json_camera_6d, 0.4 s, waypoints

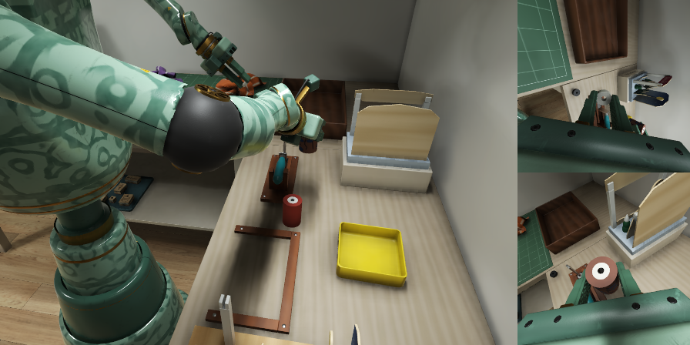R 121 -95 824, 43 11 89, 84 31 -45, 43. L -47 -272 1022, 72 61 32, 59 -31 -75, 23. Base. Camera 580, -2 -81 -58
{"right": {"position": [0.121, -0.095, 0.824], "rotation": [0.324, -0.945, -0.040, 0.841, 0.307, -0.446], "gripper": 0.043}, "left": {"position": [-0.047, -0.272, 1.022], "rotation": [0.355, -0.732, 0.581, 0.591, -0.306, -0.746], "gripper": 0.023}, "base": [0.000, 0.000, 0.000]}

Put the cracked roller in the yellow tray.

{"right": {"position": [0.181, -0.005, 0.724], "rotation": [0.386, -0.919, -0.079, 0.770, 0.368, -0.521], "gripper": 0.035}, "left": {"position": [-0.047, -0.272, 1.022], "rotation": [0.354, -0.732, 0.581, 0.592, -0.306, -0.746], "gripper": 0.018}, "base": [0.000, 0.000, 0.000]}
